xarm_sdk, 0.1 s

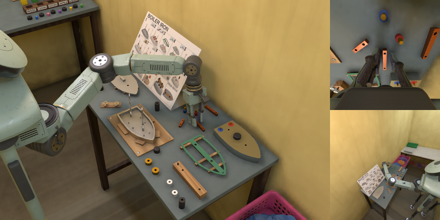R 810 -122 23, -1 -21 -98, 100 -5 0, 26. Base. Camera 110 -929 1023, 41 62 -67, 83 -55 0
arm.set_servo_cartesian([810.2, -122.2, 22.5, -179.9, 12.2, 87.2])
arm.set_gripper_position(182)
base.move(0.0, 0.0, 0.0)

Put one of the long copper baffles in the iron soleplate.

arm.set_servo_cartesian([810.2, -122.2, 22.5, -180.0, 12.2, 87.2])
arm.set_gripper_position(56)
